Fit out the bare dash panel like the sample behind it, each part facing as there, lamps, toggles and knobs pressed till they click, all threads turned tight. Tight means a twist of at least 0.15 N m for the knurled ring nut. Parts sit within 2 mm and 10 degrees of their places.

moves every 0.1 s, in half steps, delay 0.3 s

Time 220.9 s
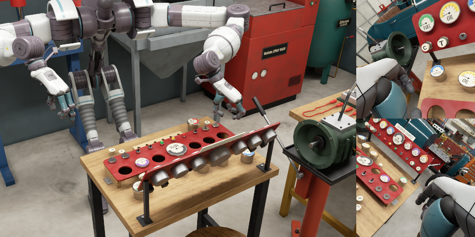C530 R397676569501600500573499432105t522492653i531627654m508608654e272639630 L559705614501600500408501538020t524470633i525413635m509446593e577634730

hold
Rm500501500 Lt500501503i500498504m500500503
Lt501510512i500487514m499497519
Lt501526519i502471518m498482543
Lt499535515i505464512m499445554
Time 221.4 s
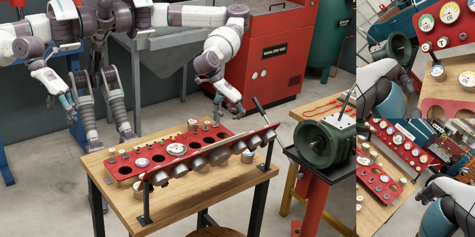C530 R397676569501600500573499432119t522487652i533630654m509630655e272639630 L559705614501600500408501538020t524470633i525413636m509446593e577634730

Lt498531506i507474503m501430539
Lt497518500i506488499m502448516
Lt498508499m502473502
Lm501491499
Li501500500
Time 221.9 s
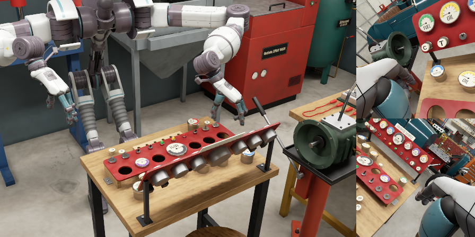C530 R397676569501600500573499432119t522487652i533630654m509630655e272639630 L559705614501600500408501538100t523506653i530374654m507397653e577634730

hold
Rt500502501 Li500501501
Rt500509502i500496501m500496500 L505502496498498501500t500497501i500507501m500504500
Rt500512501i500493501m500493500 L508506488496494501500t500493501i500511501m500508500
Rt500513501i500491501m500490500 L515510479494488502500t500490501i500511500m500510500
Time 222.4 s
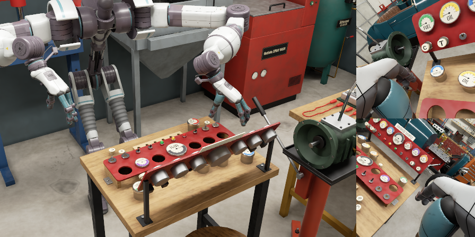C530 R397676569501600500573499432119t522487652i533630654m509630655e272639630 L559705614501600500408501538119t521514652i534370654m509370654e577634730

Rt499511500i501490500m500489500 L520510470493482503500t500489500m500511500
Rt499510500i501490500m500489500 L524514462490478502500t500490500i500505499m500510500
Rt500510500i500490500m500489500 L526518457487474501500t500490500i500507500m500511500e490510459
Rt500511500i500491500m500489500 L531520453487472501500t500490500i500509500m500511500e488510455
Rt500510500i500490500m500489500 L532518451486470501500t500489500i500510500m500511500e487514458
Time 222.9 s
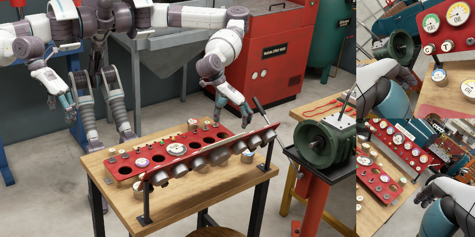C530 R397676569501600499573499432093t521504654i534616655m509618655e272639630 L562706609499600495404501529097t521501653i533385655m509383654e577636728

Rt500509500i500490500m500490500 L532522451485472500500t500494500i500502500m500502500e486520454
Rt500508500i500490500m500490500 L530524451487472499500t501478499i500509500m500509499e484520450
Rt500508500i500490500m500489500 L527528455488474498500t500499500i500502500m500502500e484522455
Rt500508500i500490500m500489500 L523520456488476498500t500499500e484518459
Rt500508500m500495500 L519518462490480497500t499507501i500499500e484516461
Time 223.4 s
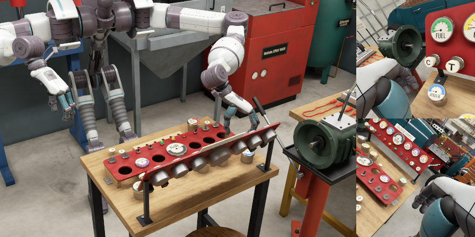C530 R397676569501600499573499431061t521519654i534601655m509601655e272638630 L570711596501599483400501504071t522487653i533395655m509396654e574639717

Rt500503500i500493500m500495500 L517524472492484497500t500503500e487518468
Rt500503500m500496500 L513518478494490496500
R502498499500498500500t501510498i499493499m500494499 L508510482495494498500
R500500500t500502500i500499500m500499500 L503510490
Rt500499500i500501500 L503506497
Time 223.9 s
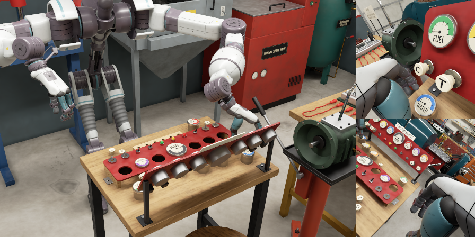C530 R397676569501600499573499432038t521529654i534586655m509587655e272638630 L576718586506597476401502485066t521485653i533399655m509399654e569645705

Rm500501500
hold
hold
L500508496
L503518492
L503526492
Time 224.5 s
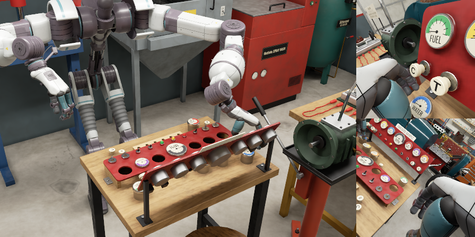C530 R397676569501600500573499432035t521531653i533586655m509586654e272638630 L577719584506597475401502484066t521485653i533399655m509399654e569646704

L502526495
L499522498
L500516500
hold
hold
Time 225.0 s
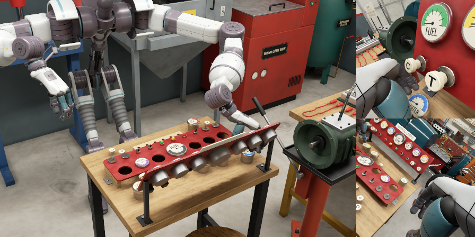C530 R397676568501600500573499432035t521530653i533586655m509586654e272638630 L577724583506597475401502484066t521485653i533399655m509399654e568649702

hold
Lt500496500i500503500m500503500
Lt500493500i500507500m500507500
Lt500490500i500510500m500510500
Lt500489500i500511500m500511500
Lt500499500i500502500m500507500
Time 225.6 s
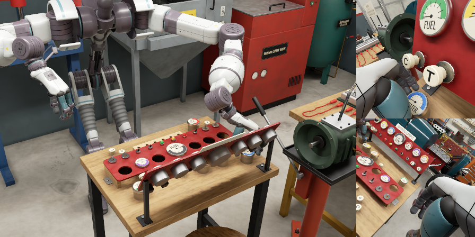C530 R397676569501600500573499432035t521530653i533586655m509586654e272638630 L577726583506597475401502484062t522483653i533400655m509400654e567649702

Lt500496499i500502499m500501499
Lt501488498i500504499m500502498
Lt501482497i499507499m500505498
L499488503i499507499
L497468510t501483497i499510498m500509498e506478509
L484448515e509468516
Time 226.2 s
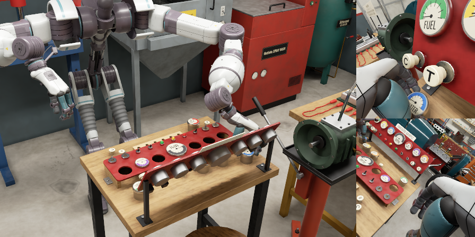C530 R397676569501600500573499432035t521530653i533586655m509586654e272638630 L577726583506597475401502484051t522478653i534407655m509407654e567649702

L460436518500504500500e509468516
L431442517500508500500i499509499e507476512
L410458519501510502500e503482503
L397474517503512501500e499490496
L394482514503512501500e495492487
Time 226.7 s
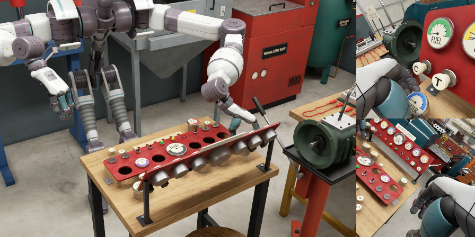C530 R397675569501600500573499432035t521530653i533586655m509586654e272638630 L570714586506596474401502486049t521477653i534408654m509407654e569643706

L391488513500512500500e490494480
L390498516501512502500e488502477
L395496512501512502500e488498475
L402506513503512501500e486504469
L420504510500510500500e488504475
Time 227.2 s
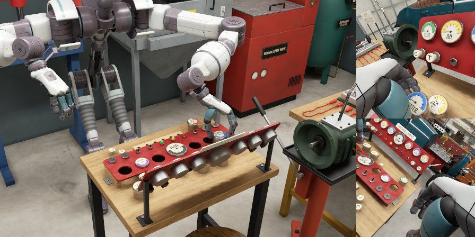C530 R397675568501600500573499432035t521530653i533586655m509586654e272638630 L545710590504596474400503496049t521477653i534407655m509407654e569642704

L442508506501508502500e490506480
L465508503e492504486
hold
hold
L501500502
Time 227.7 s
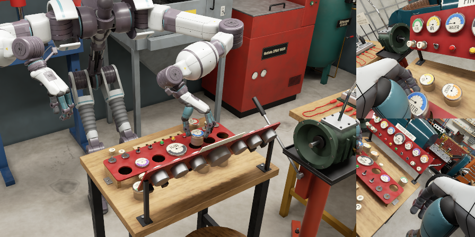C530 R397676568501600500573499432035t521530653i533586655m509586654e272638630 L525711593501596474400502504049t521477653i534407655m509407654e566642698

hold
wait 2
L502502499500498500500
L501506497502496499500
L501508497502494499500t502483497
L499510498
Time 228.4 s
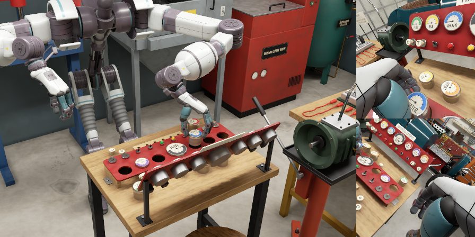C530 R397676569501600500573499432035t521530653i533586655m509586654e272638630 L524711593501597474400502504049t521477653i534407655m509407654e565643697

L499510498
L500510500
L500510500
L500510500
L500510500
